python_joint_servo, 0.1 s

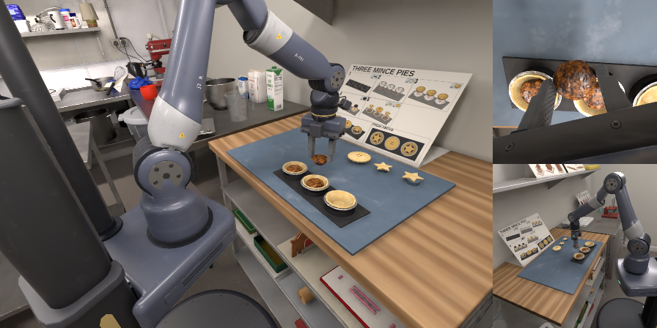R joints 30 32 92 0 56 -23, 435 -215 89, 0 0 -100, -13 -99 0, 48. Torso joints 517. Base. Camera -183 -424 437, 68 54 -49, 58 -81 -9
arm.servo_j([0.522, 0.566, 1.598, 0.001, 0.978, -0.397])
arm.gripper.move(0.048)
torso.move(0.517)
base.move(0.000, 0.000, 0.000)

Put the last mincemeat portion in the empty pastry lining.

arm.servo_j([0.641, 0.537, 1.648, -0.005, 0.959, -0.511])
arm.gripper.move(0.047)
